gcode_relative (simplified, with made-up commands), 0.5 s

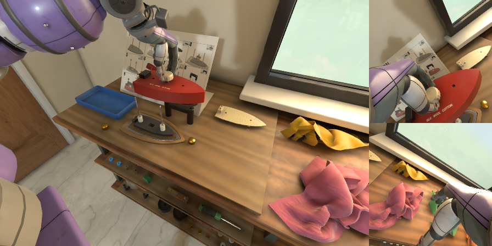R 462 -202 218, 0 0 -100, 100 0 0, 96, tips 15 -12 123, 21 106 124, 4 106 125, -13 107 122. L 470 375 242, -1 2 -100, -97 -23 0, 28, tips 15 -26 124, 23 -68 125, 6 -69 125, -10 -43 56. Base. Head 41 43. Camera 175 54 457, 55 48 -68, 65 -76 0

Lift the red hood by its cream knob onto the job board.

T2 G91 G1 X63.7 Y-96.7 Z-39.0 A0.0 B0.1 C-0.5 S12.9
